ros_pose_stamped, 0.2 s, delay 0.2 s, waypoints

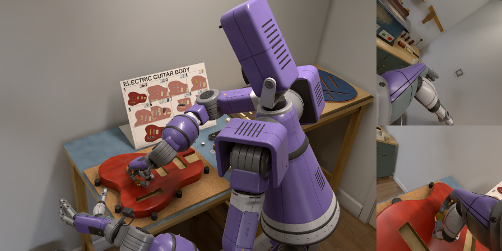R 475 91 65, 1 0 -100, 98 -18 1, 11, tips 16 28 107, 18 64 108, 7 45 63, -10 42 56. L 430 432 309, 72 -70 1, -69 -71 12, 96, tips 15 12 123, 21 -106 124, 4 -106 125, -13 -107 122. Base. Camera -185 1080 1181, 35 -74 -58, -89 -46 5
right_pose: {position: {x: 0.4754, y: 0.0907, z: 0.0649}, orientation: {x: 0.769, y: 0.639, z: 0.003, w: 0.004}}
right_gripper: {position: 0.0112}
right_thumb: {thumb_x: 0.0164, thumb_y: 0.0281, thumb_z: 0.1068}
right_index: {index_x: 0.0179, index_y: 0.0639, index_z: 0.1084}
right_middle: {middle_x: 0.0066, middle_y: 0.0446, middle_z: 0.0628}
right_ring: {ring_x: -0.0099, ring_y: 0.0423, ring_z: 0.0561}
left_pose: {position: {x: 0.4304, y: 0.4318, z: 0.3089}, orientation: {x: 0.669, y: -0.224, z: 0.639, w: 0.306}}
left_gripper: {position: 0.0960}
left_thumb: {thumb_x: 0.0150, thumb_y: 0.0120, thumb_z: 0.1231}
left_index: {index_x: 0.0211, index_y: -0.1056, index_z: 0.1242}
left_middle: {middle_x: 0.0040, middle_y: -0.1062, middle_z: 0.1253}
left_ring: {ring_x: -0.0125, ring_y: -0.1069, ring_z: 0.1215}
base: {forward: 0.0000, left: 0.0000, turn_left: 0.000}

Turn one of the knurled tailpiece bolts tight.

right_pose: {position: {x: 0.4763, y: 0.0907, z: 0.0636}, orientation: {x: 0.436, y: 0.900, z: -0.003, w: 0.003}}
right_gripper: {position: 0.0121}
right_thumb: {thumb_x: 0.0174, thumb_y: 0.0284, thumb_z: 0.1067}
right_index: {index_x: 0.0178, index_y: 0.0646, index_z: 0.1085}
right_middle: {middle_x: 0.0066, middle_y: 0.0446, middle_z: 0.0690}
right_ring: {ring_x: -0.0099, ring_y: 0.0413, ring_z: 0.0611}
left_pose: {position: {x: 0.4300, y: 0.4311, z: 0.3091}, orientation: {x: 0.667, y: -0.231, z: 0.637, w: 0.308}}
base: {forward: -0.0004, left: -0.0005, turn_left: 0.000}
